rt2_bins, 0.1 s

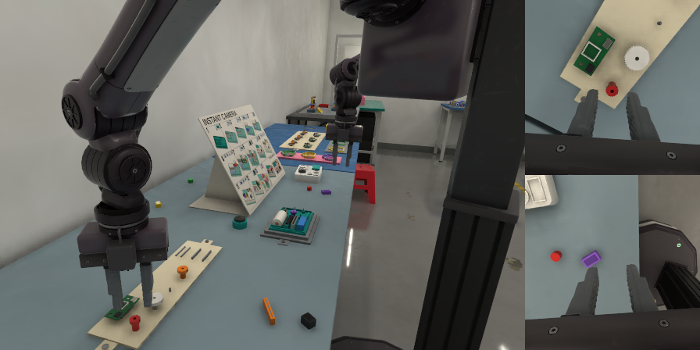R 288 -239 111, 0 0 -100, -94 -34 0, 30. L 271 529 61, 0 0 -100, -65 -76 0, 31. Base. Camera -124 741 391, 57 -76 -31, -80 -61 3

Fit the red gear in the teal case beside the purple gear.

0 128 128 128 128 128 128 185 128 128 124 128 128 128 184 128 128 128
